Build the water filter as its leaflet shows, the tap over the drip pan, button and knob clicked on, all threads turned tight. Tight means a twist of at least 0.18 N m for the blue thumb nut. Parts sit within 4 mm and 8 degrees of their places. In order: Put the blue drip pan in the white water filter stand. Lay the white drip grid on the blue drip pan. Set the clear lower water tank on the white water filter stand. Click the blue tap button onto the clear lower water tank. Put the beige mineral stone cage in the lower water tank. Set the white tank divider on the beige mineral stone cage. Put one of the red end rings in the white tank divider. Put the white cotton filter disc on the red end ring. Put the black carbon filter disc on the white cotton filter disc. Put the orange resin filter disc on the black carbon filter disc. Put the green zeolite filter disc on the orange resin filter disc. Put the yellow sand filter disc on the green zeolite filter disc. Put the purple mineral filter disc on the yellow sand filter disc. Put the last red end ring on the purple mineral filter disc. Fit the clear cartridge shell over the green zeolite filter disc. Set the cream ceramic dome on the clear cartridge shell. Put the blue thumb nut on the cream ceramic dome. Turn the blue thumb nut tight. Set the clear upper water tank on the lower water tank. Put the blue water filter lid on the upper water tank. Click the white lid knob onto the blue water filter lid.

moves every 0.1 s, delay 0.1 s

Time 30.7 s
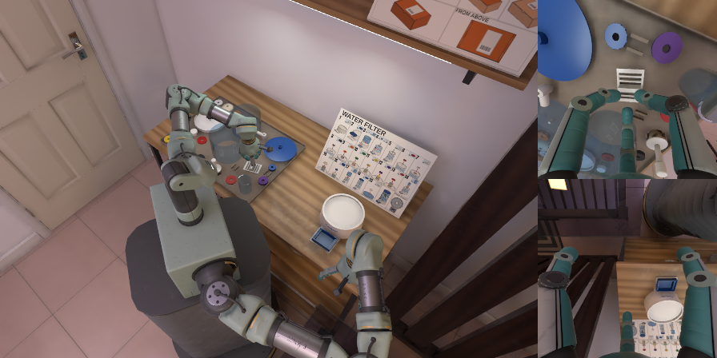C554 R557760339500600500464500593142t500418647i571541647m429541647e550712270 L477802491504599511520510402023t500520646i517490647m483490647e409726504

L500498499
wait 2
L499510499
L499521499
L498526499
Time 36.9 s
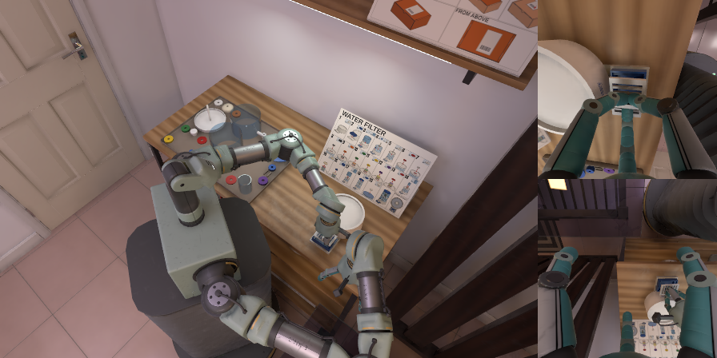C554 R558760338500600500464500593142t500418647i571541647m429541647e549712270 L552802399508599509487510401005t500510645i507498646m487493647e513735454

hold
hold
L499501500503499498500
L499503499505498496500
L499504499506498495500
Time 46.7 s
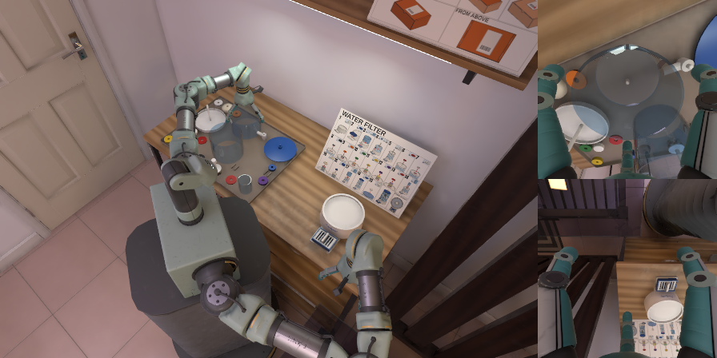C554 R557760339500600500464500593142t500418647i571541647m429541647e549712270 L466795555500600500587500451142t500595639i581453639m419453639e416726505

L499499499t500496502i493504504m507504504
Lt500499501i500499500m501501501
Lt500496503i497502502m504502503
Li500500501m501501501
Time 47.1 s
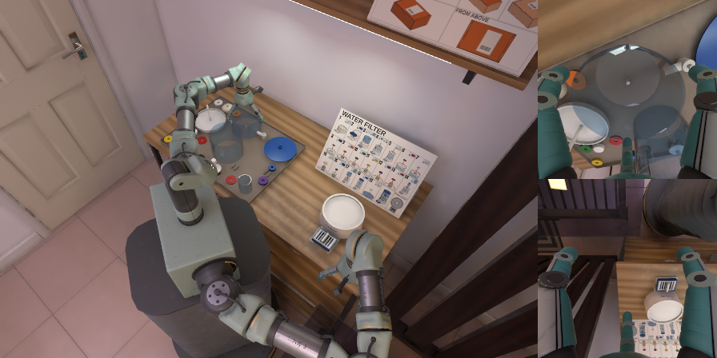C554 R557760339500600500464500593142t500418647i571541647m429541647e549712270 L466795555500600500587500451142t500593640i578455641m422455642e416726505

Lt500496503i498501502m503502502
Lt500496503i498501502m503502502
Lt500496503i497502503
Lt500496503i496503503m502501502
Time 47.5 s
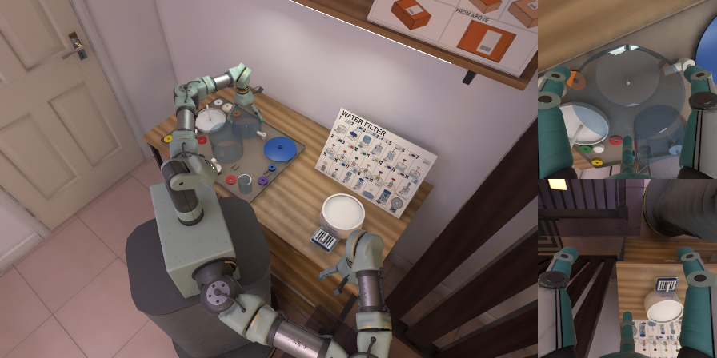C554 R557760339500600500464500593142t500418647i571541647m429541647e549712270 L466795555500600500587500451142t500588643i577456643m425457644e416726505

Lt500496502i495503503m502501502
Lt500496502i494503502m503501502
Lt500496502i495503502m504502502
Lt500497501i497502501m505503501
Lt500497501i493504503m506504503
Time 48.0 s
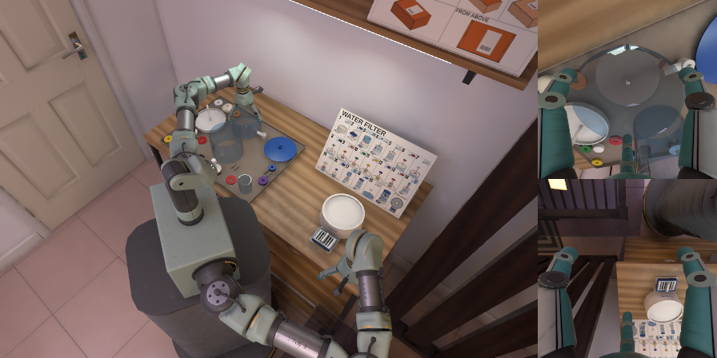C554 R557760339500600500464500593142t500418647i571541647m429541647e549712270 L466795555500600500587500451142t500584646i571459646m428458646e416726505

Lt500490502i483510505m514509505
Lt500483504i474515506m523514507
L500494498t500482505i474515506m524514507
L500479498
L500461498m524513506
L500442497
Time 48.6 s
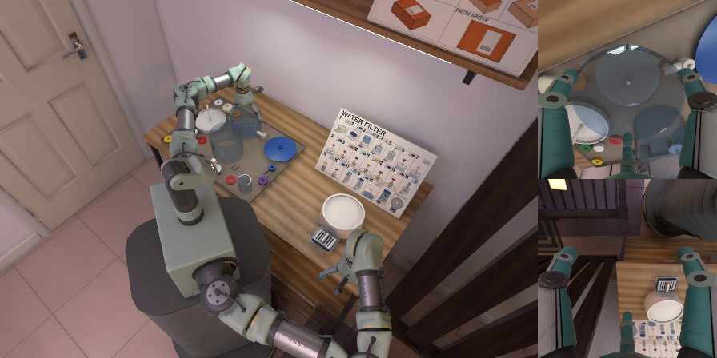C554 R557760339500600500464500593142t500418647i571541647m429541647e549712270 L466794555500600500587500451142t500581646i568461647m430460647e416726505

L502431494500501500500
L507427489500503500500
L514433481500506500500
L525448467500511500500
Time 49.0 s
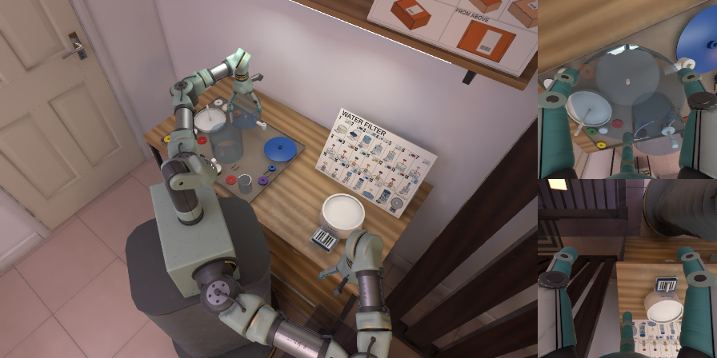C554 R557760339500600500464500593142t500418647i571541647m429541647e549712270 L467774553500600500586500450142t500582646i569461647m430460647e415721505

L535466455500516500500e513488501
L542482446500519500500
L544493442499519500500
L544499441499519500500
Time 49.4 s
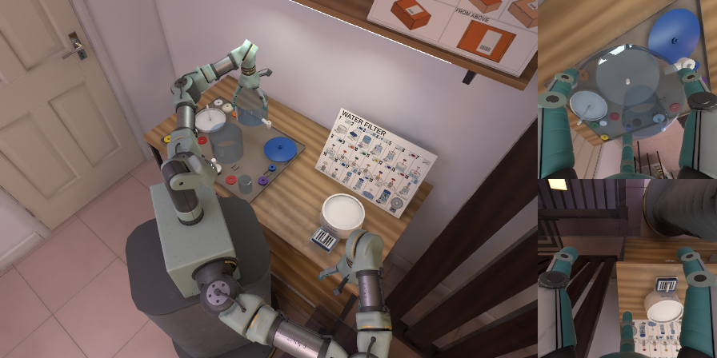C554 R557760339500600500464500593142t500418647i571541647m429541647e549712270 L477761541500600501578500437142t500582646i569461647m430460647e418718505

L544502441499519500500
L544502441500520500500i476514506m522513506
L545503441500520500500
L545502441500520500500
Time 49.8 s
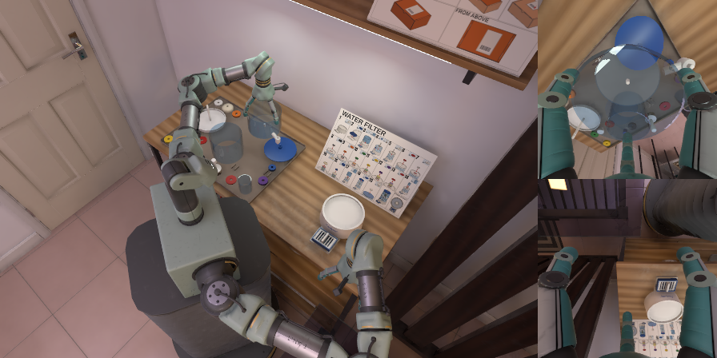C554 R557760339500600500464500593142t500418647i571541647m429541647e549712270 L492762523500600500562500422142t500582646i569461647m430460647e425717506

L545503441499520500500
L544502441499520499500
L544503441499520499500
L544502442500519499500
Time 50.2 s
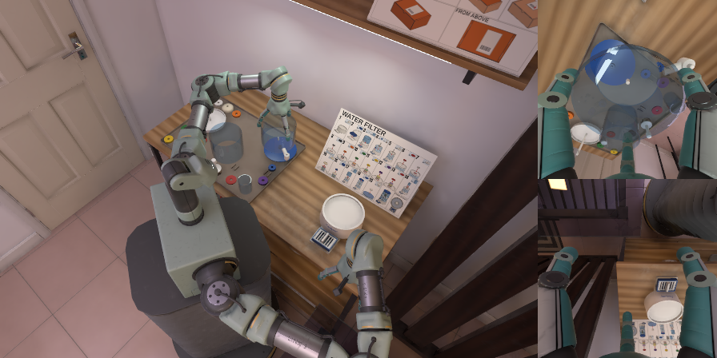C554 R557760339500600500464500593142t500418647i571541647m429541647e549712270 L508763503499600500542501409142t500582646i569461647m430460647e439717506

L544503442500519500500
L545503442500520500500
L545503441499520500500
L544502441499520500500
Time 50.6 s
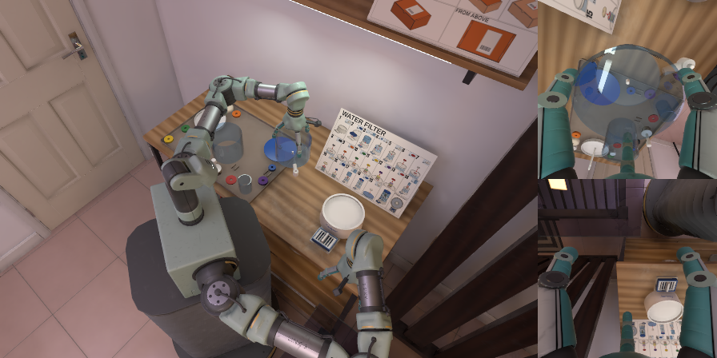C554 R557760339500600500464500593142t500418647i571541647m429541647e549712270 L523765485500600501521501402142t500582646i569461647m430460647e456716503

L544502442499519499500
L544503442500520499500
L544503442500520499500
L544503442500520500500
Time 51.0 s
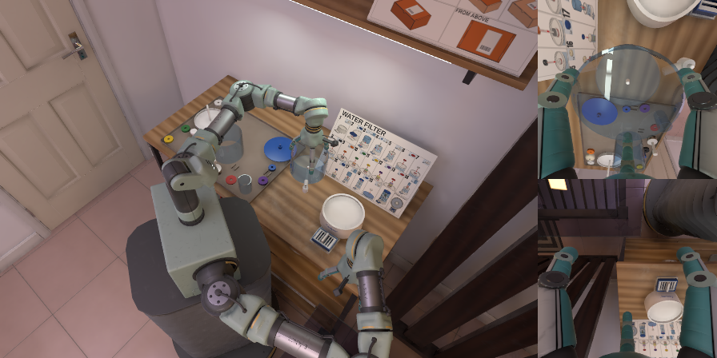C554 R557760339500600500464500593142t500418647i571541647m429541647e549712270 L538767466500600500498500400142t500582646i569461647m430460647e475716495

L544503442500519500500t500482505i476515506
L544503443500519499500
L544503443500520499500e551502449
L543503443500520499500
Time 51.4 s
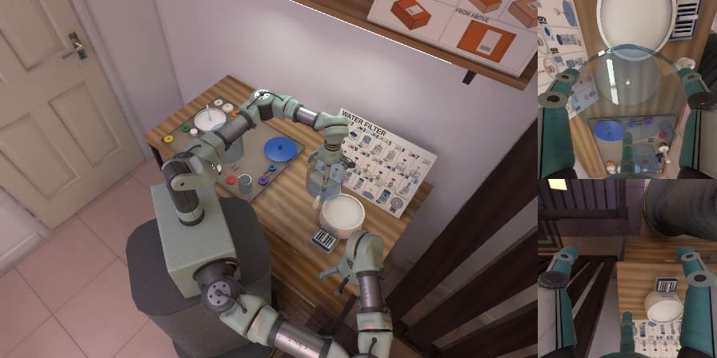C554 R558760339500600500464500593142t500418647i571541647m429541647e549712270 L554768447499600500476500403142t500582646i569461647m430460647e493715482

L540505446500519499500
L531510458500514499500
L521513472499509499500
L510511486499505500500
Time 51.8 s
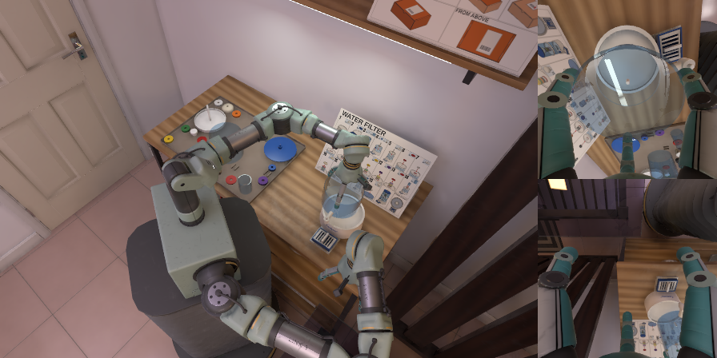C554 R558760338500600500464500593142t500418647i571541647m429541647e549712270 L568771429500600501455500410142t500582646i569461647m430460647e507715465

hold
hold
L498498501500500499500m521513506
hold
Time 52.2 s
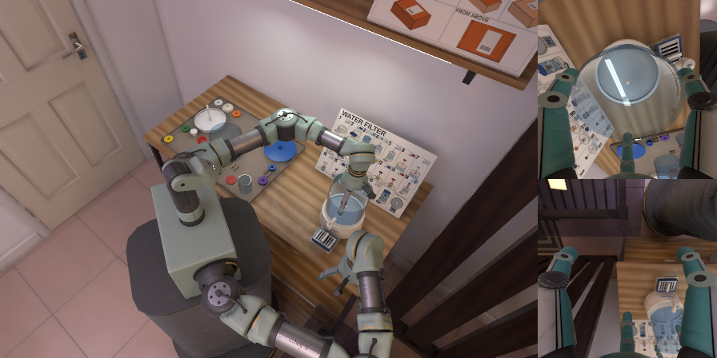C554 R558760339500600500464500593142t500418647i571541647m429541647e549712270 L571774425499600500452500413142t500582646i569461647m430460647e510717461

hold
L498505501
L497511502
L497515502
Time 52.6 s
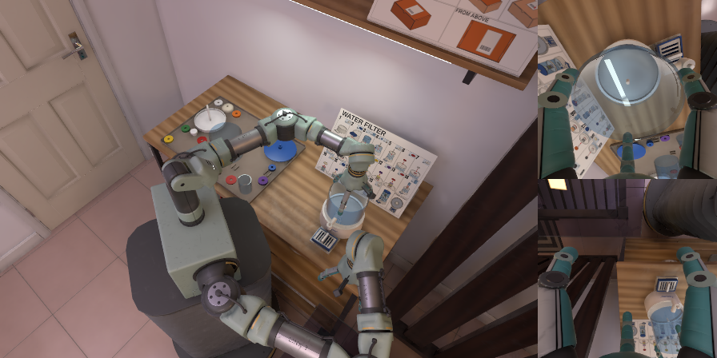C554 R558760338500600500464500593142t500418647i571541647m429541647e549712270 L571774425500600500452500412142t500582646i569461647m430460647e510717461

L497513502
L498511501
L498509501t500481505i477515506
L499506500
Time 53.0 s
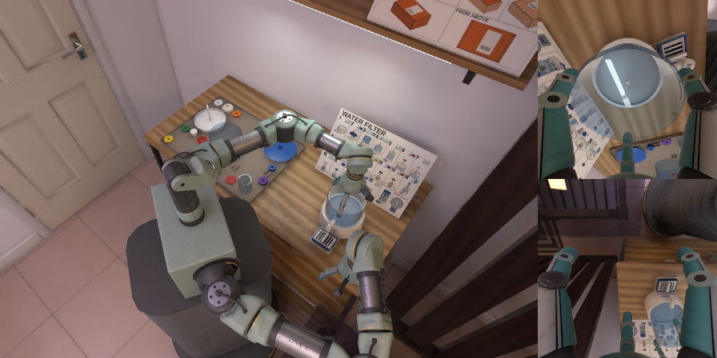C554 R558760338500600500464500593142t500418647i571541647m429541647e549712270 L571779426500600500452500412142t500582646i569461647m430460647e510721462

hold
hold
hold
Lt500491503i489508504m510506504
Lt500501500i500500501m500500501
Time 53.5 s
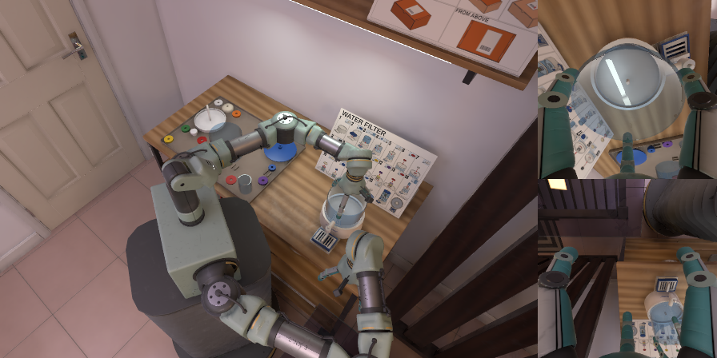C554 R558760338500600500464500593142t500418647i571541647m429541647e549712270 L571781426500600500452500412142t500583646i571460647m428459646e510722462

Lt500502500i501499500m499499500
L498499501t500503499i502499499m499499499
Lt500503499i502499499m498499499
Lt500507496i506497496m494497496
Lt500514490i514491489m487492490
Lt500511491i512493490m489493491
Lt500507494i508495493
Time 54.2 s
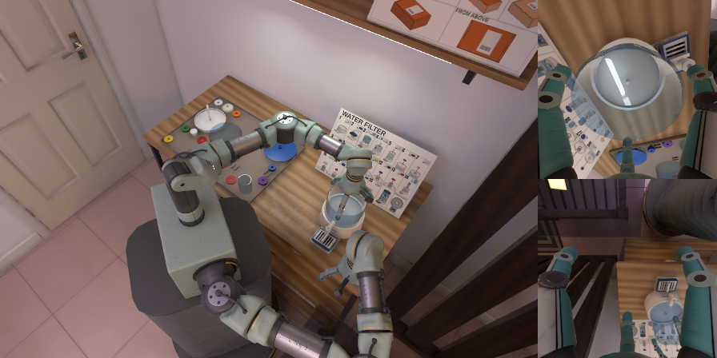C554 R558760338500600500464500593142t500418647i571541647m429541647e549712270 L571781426500600500452500412142t500594639i579454641m420454641e510722462

hold
hold
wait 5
L497499501
L497499502
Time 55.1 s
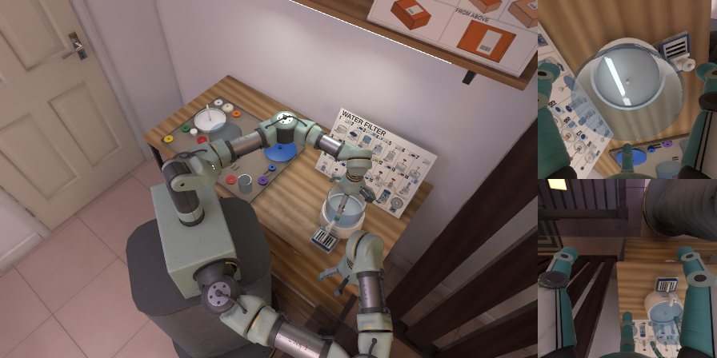C554 R558760338500600500464500593142t500418647i571541647m429541647e549712270 L571781426500600500452500412142t500599636i585451636m415451636e510722462

hold
hold
hold
Rt500502500i498499500m502499500 L497484501t500498502i499500501m503502502
Rt500505500i496498500m504498500 L494469504500498500500t500489508i492504507m510506508
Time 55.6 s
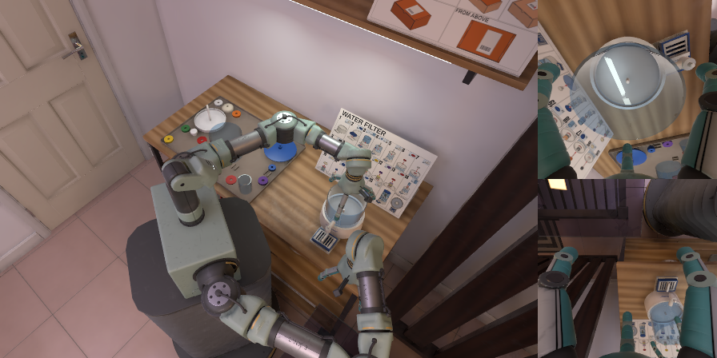C554 R558760338500600500464500593142t500418647i571541647m429541647e549712270 L570781426500600500452500412142t500599636i585451636m415451636e509722462

Ri496498500m504498500 L483457513500494500500t500488508i491505507m511506508
Rt500504500i496498500m504498500 L469459524500488500500t500487508i490506508m510506508e479481529
Rt500503500i497498500m503498500 L455473535500483500500t500490505i490506506m510506505
Rt500503500i497498500m503498500 L447488542500480500500t500492503i490506504m510506503
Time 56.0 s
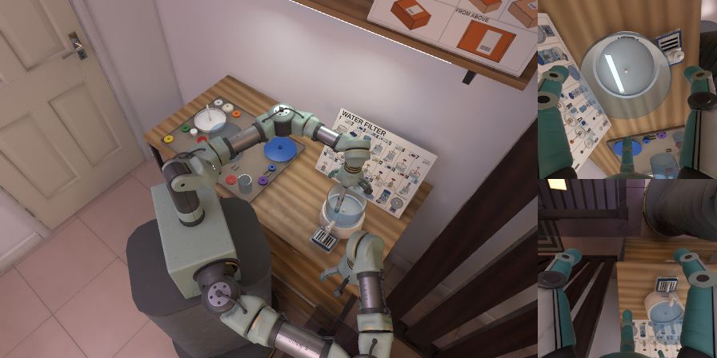C554 R558760338500600500464500593137t500423647i566538647m434538647e549712270 L566771429500600500457500410142t500587644i577455642m424456643e506715467

Rt500503500i497498500m503498500 L444499545500478500500t500494501i490506502m510506501
Rt500503500i497498500m503498500 L443503546500478501500t500495500i490506501m511506500
Rt500503500i497498500m503498500 L443503545500478501500t500496500i489506500m511506500
Rt500503500i497498500m503498500 L442504545499478501500t500494500i490506500m511506500e445511541
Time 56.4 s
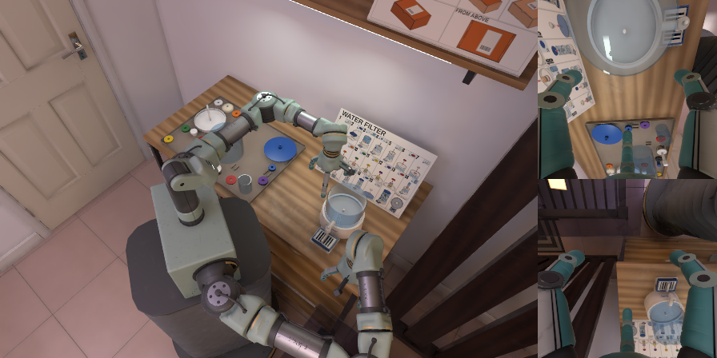C554 R557760339500600500464500593128t500427647i562536647m438536647e549712270 L549768443501600500479501402134t500578647i565463647m437464646e491716484

Rt500503500i497498500m503498500 L443504544499478500500t500490500i490506500m511506500e443512537
Rt500503500i497498500m503498500 L442504545500478500500t500490500i490506500m511506500e441513533
Rt500503500i497498500m503498500 L443504545500478501500t500491500i489506500m511506500
Rt500503500i497498500m503498500 L443503545500478501500t500492500i490506500m511507500
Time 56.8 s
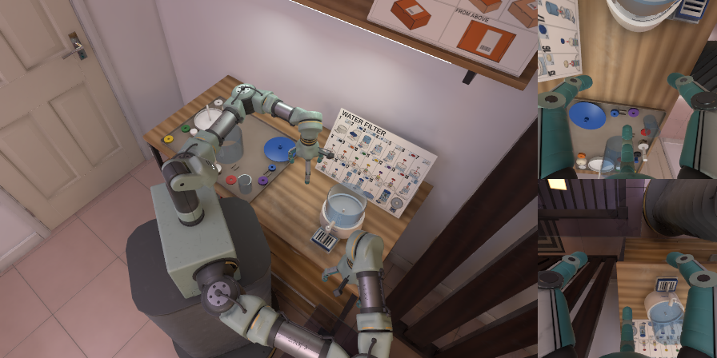C554 R557760339500600500464500593119t500431647i559534647m441534647e549712270 L530770458501600500504500400108t500567647i552470647m450471646e471720497

Rt500503500i497498500m503498500 L443504544500478501500t500492500i490506500m511506500
Rt500503500i497498500m503498500 L443503544500478501500t500491500i490506500m510506500
Rt500503500i497498500m503498500 L443504544500478501500t500490500i490506500m510506500
Rt500503500i497498500m503498500 L443504544500477500500t500490500i490506500m510506500
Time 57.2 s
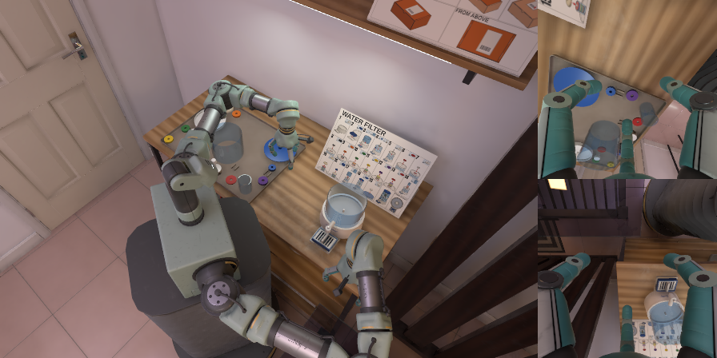C554 R557760339500600500464500593112t500435647i555532647m445532647e549712270 L511771473500600500530500404083t500557647i541477647m462478646e449722505

Rt500503500i496498500m504498500 L442504543500477500500t500490500i489506500m510506500
Rt500503500 L440503541500477500500t500489500i489506500m509505500
Rt500503500i496498500m504498500 L439503538500478501500t500488500i494503500m504502500
Rt500503500i496498500m504498500 L437503535500478501500t500488500i495503500m503502500
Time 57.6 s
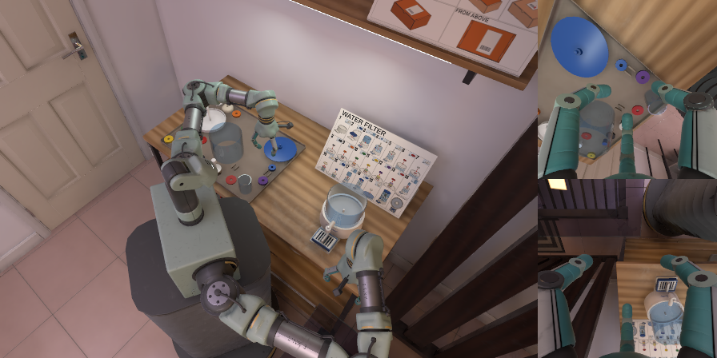C554 R557760339500600500464500593104t500439647i551529647m449529647e549712270 L492773487501600500553499415056t500545647i529484647m474485646e424723506

Rt500503500 L436504531501478501500t500487500i497502500
Rt500503500i496498500m504498500 L434504528501477500500t500498499i497502499m503502499
Rt500504500i496498500m504498500 L433504524501477500500t500494498i490506497m510506497
Rt500504500i496498500m504498500 L431503521500477500500t500498500i498501500m501501500
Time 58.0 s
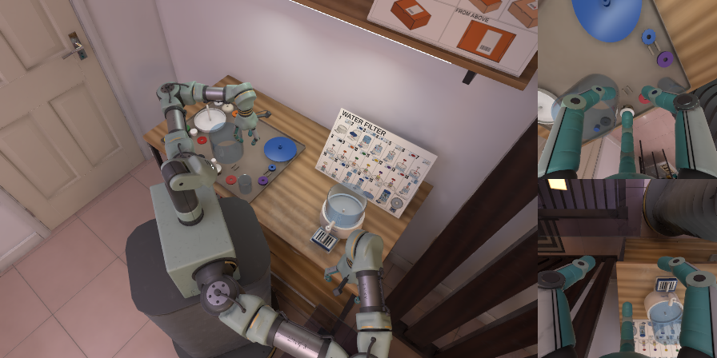C554 R557760339500600500464500593096t500442647i548527647m452527647e549712270 L471775499500600500573500432041t500531647i524486647m476486646e401722501

Rt500504500i496498500m504498500 L430503518500478500500t500491498i493504497m507504497e438497467
Rt500503500i496498500m504498500 L430503515500478500500t500499501i504497502m495497502e443498464
Rt500503500i496498500m504498500 L430503513500478500500t500498500e446499461
Rt500503500i496498500m504498500 L429504512500478501500t500501501i505497502m495497502e449501459
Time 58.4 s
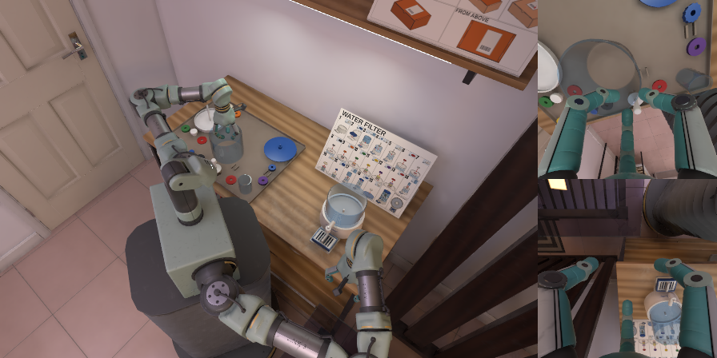C554 R557760339500600500464500593086t500447647i543525647m457525647e550712270 L448776505501600500588499453029t500526645i518490645m482490644e379720490

Rt500504500i496497500m504497500 L429507512500478501500
Rt500504500i496497500m504497500 L431511512500478501500
Rt500505500i496497500m504497500 L435522511500479500500
Rt500505500i495497500m505498500e500500500 L441533510500481500500e473513467
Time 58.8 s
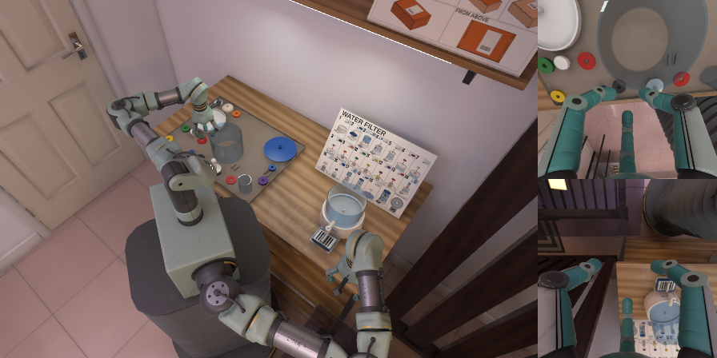C554 R557760339500600500464500593076t500451647i539522647m461522647e550712270 L425779510500600500597500477037t500527646i523487647m477487647e363721476

Rt500505500i495498500m505498500e500500500 L450543508501484500500e480520473
Rt500505500i495497500m505497500 L459547506501488500500e486525479
Rt500505500i495497500m505497500 L472544504501492500500
Rt500505500i495497500m505497500 L484537502
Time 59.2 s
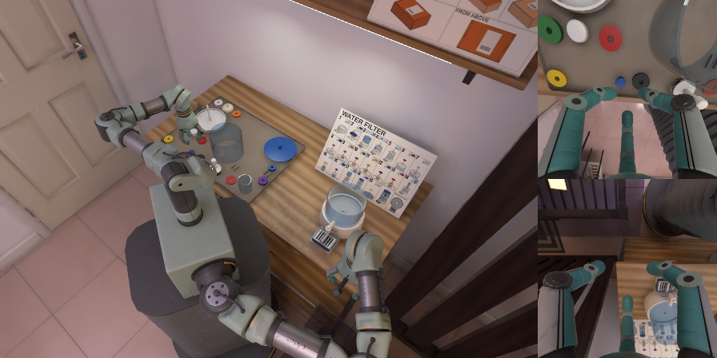C554 R557760339500600500464500593065t500457647i534519647m466520647e549712270 L407792513500600500600500497037t500527646i523487647m477487647e355726466

Rt500506500i495497500m505497500 L493524500500498501500
Rt500506500i495497500m505497500
Rt500506500i495497500m505497500
Rt500506500i495497500m505497500
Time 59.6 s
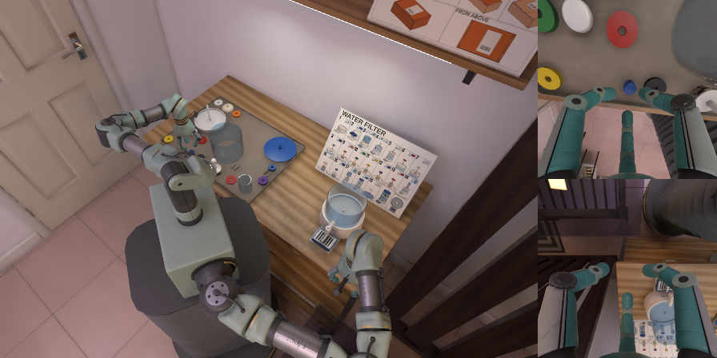C554 R557760339500600500464500593051t500463647i528516647m472516647e550712270 L403802513500600500600500501037t500527646i523487647m477487647e354730464

Rt500506500i495497500m505497500
Rt500506500i495497500m505497500
Rt500506500i495497500m505497500
Rt500506500i495497500m505497500
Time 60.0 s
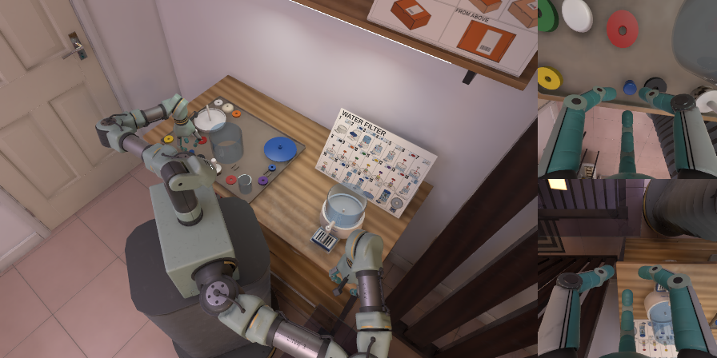C554 R557760339500600500464500593038t500471647i522513647m478513647e550712270 L403802513500600500600500501037t500527646i523487647m477487647e354730464

R500499498t500506500i495497500m505497500 L501498498
Rt500506500i495497500m505497500
Rt500506500i495497500m505497500
Rt500506500i495497500m505497500
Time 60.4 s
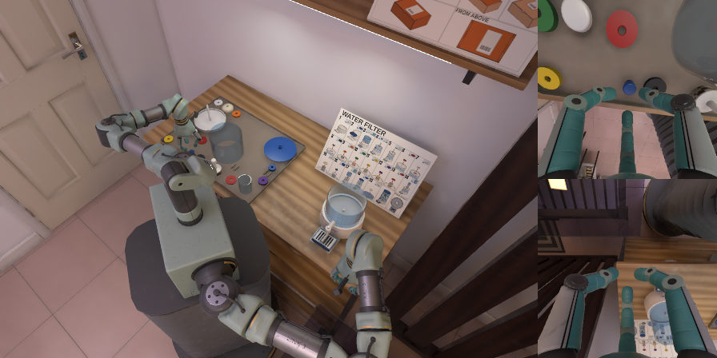C554 R557760339500600500464500593024t500478647i517510647m483510647e549712270 L403802513500600500600500501037t500527646i523487647m477487647e354730464

Rt500506500i494497500m505497500
Rt500506499i494497499m506497499
Rt500506499i494497499m506497499
Rt500505500i495497500m505497500
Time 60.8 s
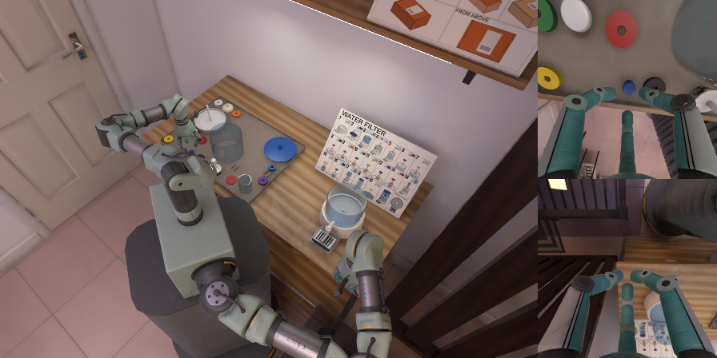C554 R557760339500600500464500593010t500485647i511506647m489507647e549712270 L403802513500600500600500501037t500527646i523487647m477487647e354730465

Rt500504500i496497500m504497500
Rt500504500i496497500m504497500
Rt500505500 L500502499
Rt500505500 L500512498
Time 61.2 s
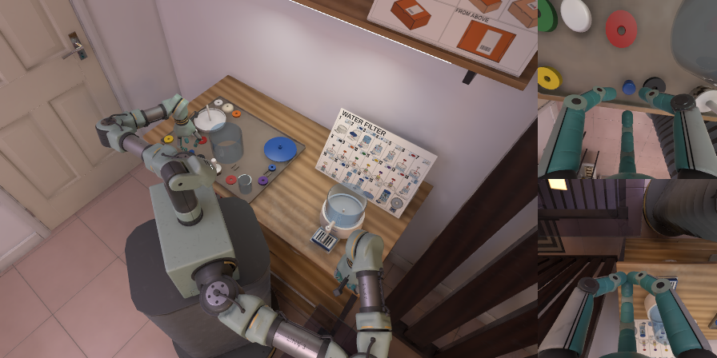C554 R557760339500600500464500593001t500490647i507503648m493504648e549712270 L403802513500600500600500501037t500527646i523487647m477487647e354730465

Rt500503498i494497497m505497497 L501522497500500499500e502515500
Rt500505497i492496496m508496496 L500525497
L500522498
L499517499501500500500
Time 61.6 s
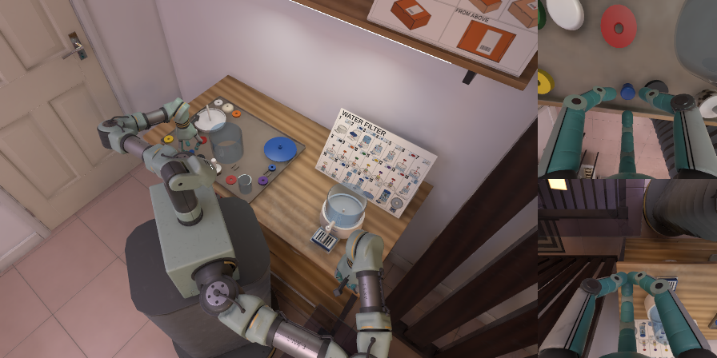C554 R557760339500600500464500593000t500492647i506503648m493503648e549712270 L404808513500600499600500501037t500527646i523487647m477487647e355734465

L500512499
L500507499
hold
Ri493496496m507496496
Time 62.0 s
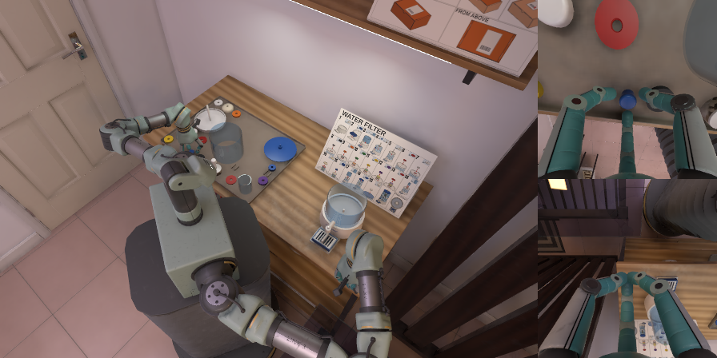C554 R557760339500600500464500593000t500492647i506503648m494503648e549712270 L404813513500600500600500501037t500527646i523487647m477487647e355736465

hold
Ri494496496
Rm506496496 Lt500499500i498501500m501501500
Lt500496500i496503500m504502500
Lt500496500i496503500
Rt500504498 Lt500496500i495503500m504502500
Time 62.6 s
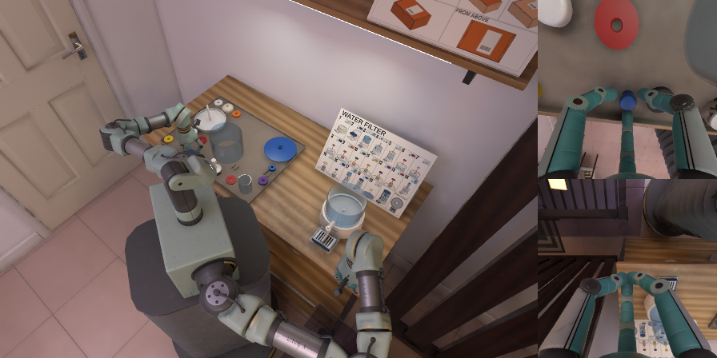C554 R557760339500600500464500593000t500492647i506503648m494503648e549712270 L404813513500600500600500501033t500525646i521488647m479488647e355736465

Lt500496500i495503500m504502500
Lt500496500i495502500m504502500
Lt500496500i495503500m504503500
Lt500501500i499500500m504503500
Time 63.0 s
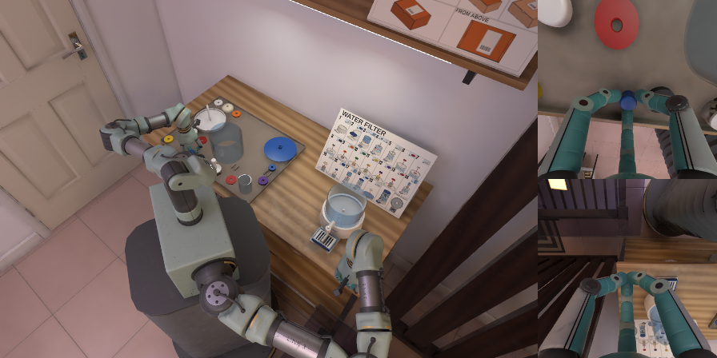C554 R557760339500600500464500593000t500492647i506503648m494503647e549712270 L404813513500600500600500501023t500520647i516491647m483490647e355736465

Lt500495498i492505496m507504497
Lt500487494i482510489m517510490
Lt500481491i477513485m522512486
R503500509503500501500 L500487499t500485493i481510489m518510489
R508501523507500503500i495497497 L500472499i482510489e497487499
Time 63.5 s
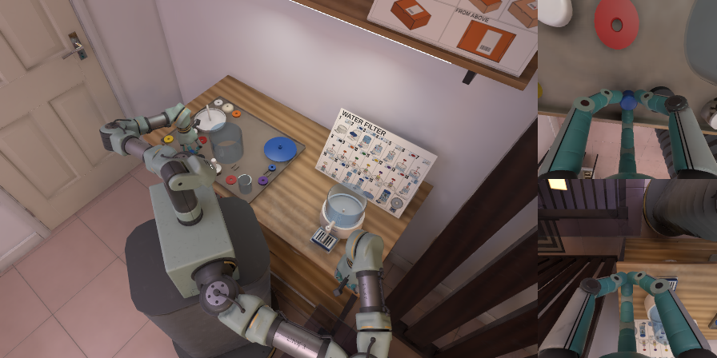C554 R557760339500600500464500593000t500492647i506503648m494503647e549712270 L404813513500600500600500501019t500519646i514492646m485491646e355736465

R515502541513500505500m505497497 L505453498500499500500i482511489e497481500
R521504553517500506500 L512442496500496500500e500477504
R524504562519500507500 L523437494500493500500t500484492i480512487m519511488e504475510
R524505565520500507500 L533438491500490500500t500482491i478513485m521513486e509478516
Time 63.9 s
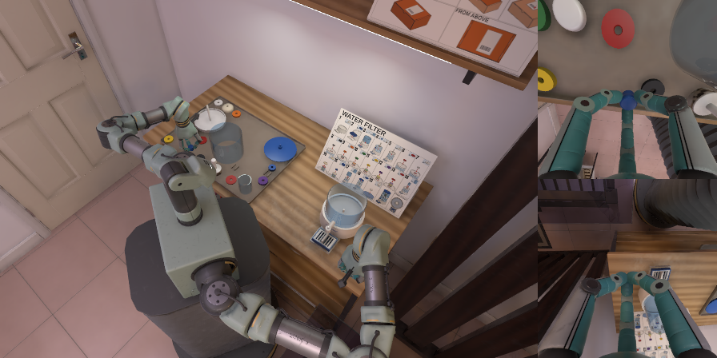C554 R561761350495599511464488593000t500492647i506503648m494503647e553716276 L405801512500600500600500502019t500519646i514492646m485491646e354731464

R524505566521500507500 L543444488499488500500t500480489i475515483m524514483e516483524
R524504566521500507500 L552451486499486500500e524489532
R525504566521500507500 L559465484499484500500e533496539
R525505566521500507500 L565479482500482500500e540503543
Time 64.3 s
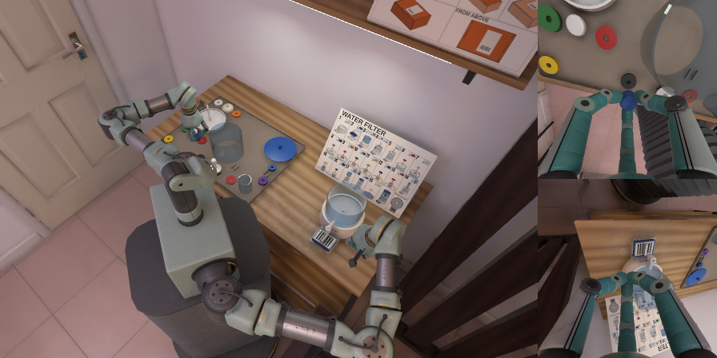C554 R569762373487594533466465587000t500492647i506503648m493503647e558724288 L418782509500600500599500515019t500519646i514492646m485491646e359725471

R525505566521500507500 L568489481500480500500e546506545
R524505566521500507500 L570495481500480500500e554505546
R524505566521500507500 L570497481500479500500e558503544
R524505565521500507500 L570497480500479499500
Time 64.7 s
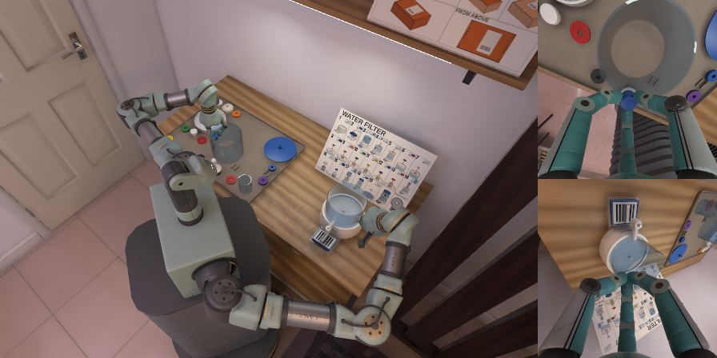C554 R577764396478582553470443577000t500492647i506503648m493503647e560733303 L440777504500600500593500535019t500519646i514492646m485491646e372726485

R521508557518500506500 L570496478500479499500
R516512544514500504500 L569497476500480499500
R509511527509501502500 L568497472500479500500
R504506512 L566497468500479500500
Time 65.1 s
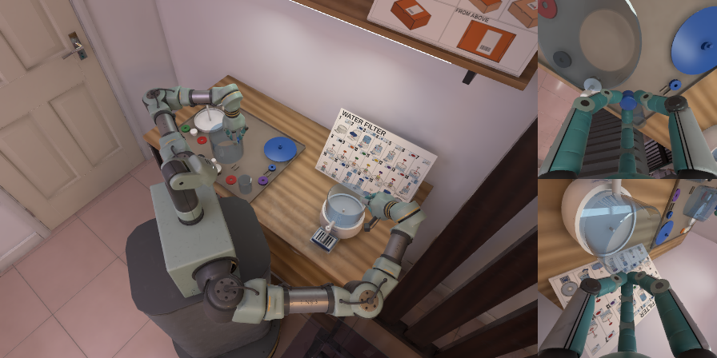C554 R584767416472568568475426563000t500492647i506503648m493503647e559740320 L464777498500600500583500556019t500519646i514492646m485491646e393724498

L563496463500478499500
R500499499501500500500 L560497459500478499500
R499498498 L557497455500478499500
L555498452500478499500e577492502
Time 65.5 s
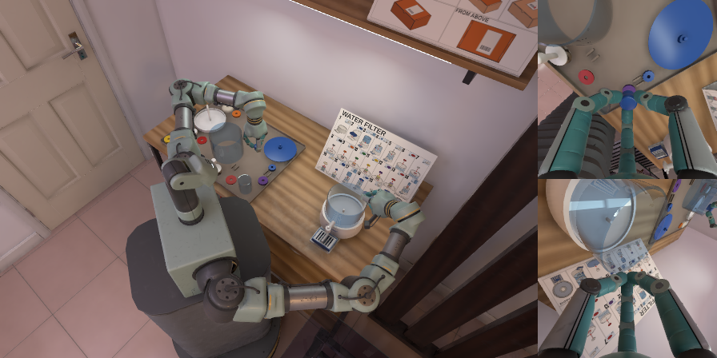C554 R586769420472565571476424560000t500492647i506503648m493503647e559742323 L485776487500600501567500575019t500519646i514492646m485491646e418720505

L551497447500479499500e576492497
Rt500503498 L548497444500479499500
L544497441500479500500
L542497440499479500500
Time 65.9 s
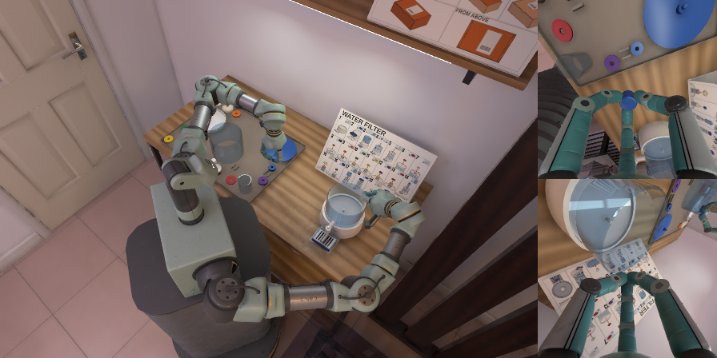C554 R586769420472564571476424560000t500492647i506503648m493503647e559742323 L503776471500600501547499588019t500519646i514492646m485491646e443718506

Rt500504498 L541497439499480500500
L541498439499480499500
L542497439500480499500
L542497439500479499500
